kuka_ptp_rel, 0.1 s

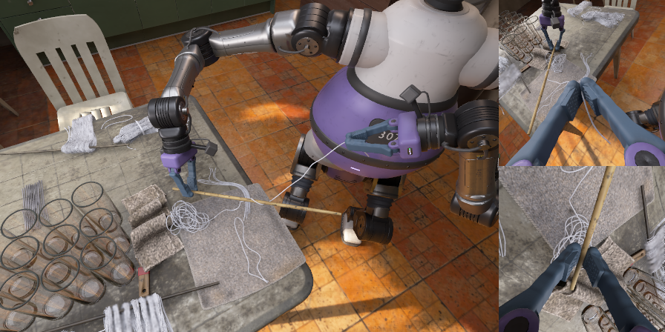R joints -17 71 18 110 -98 72 -73, 425 -470 111, 35 25 -90, 94 -13 33, 5. L joints 39 -2 -41 125 60 -88 172, 314 -118 294, -3 -87 -49, -100 3 0, 0. Torso joints 142. Camera 757 -228 725, -59 -15 -80, -27 96 2

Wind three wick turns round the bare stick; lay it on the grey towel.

R: PTP_REL {A1 0.05, A2 0.04, A3 -0.04, A4 -0.01, A5 0.03, A6 0.01, A7 0.02}
R: GRIP(0.0)
L: PTP_REL {A1 3.26, A2 -1.72, A3 1.41, A4 -4.34, A5 1.12, A6 -0.23, A7 -0.94}
